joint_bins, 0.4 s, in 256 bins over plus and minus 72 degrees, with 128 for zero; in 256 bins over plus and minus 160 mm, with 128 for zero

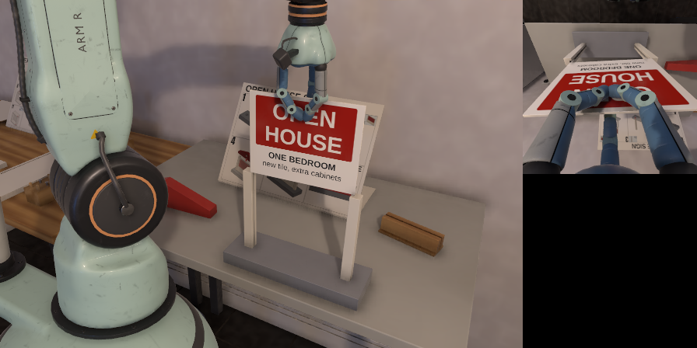R joints 25 -12 118 5 64 -87, 305 -126 357, 6 0 -100, 49 87 3, 0, tips 0 -7 146, 6 1 145, -8 5 147. Torso joints 285. Base. Camera -337 -396 595, 78 43 -46, 48 -87 0

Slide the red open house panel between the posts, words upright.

128 127 126 128 130 131 14 128 128 128 128 128 128 128 128 128 128 128 128 128
